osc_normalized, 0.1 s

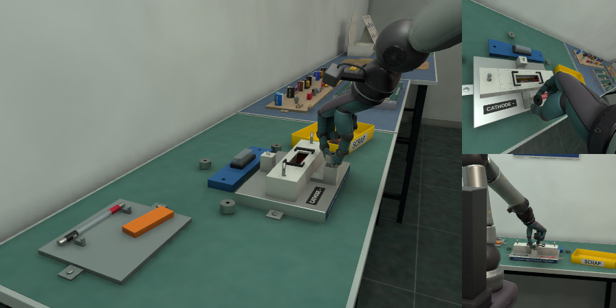R 518 -43 81, -1 0 -100, 88 -48 -1, 10, tips 16 30 124, 15 64 125, 7 45 63, -10 43 56, -22 42 51. Camera 269 613 346, 56 -75 -36, -80 -60 0

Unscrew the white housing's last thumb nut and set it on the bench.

[0.003, -0.002, 0.001, 0.005, 0.003, 0.144, 1.00, -0.001, 0.008, -0.005, 0.000, -0.007, -0.006, 0.000, 0.000, 0.000, 0.000, 0.000, 0.000, 0.000, 0.000, 0.000]
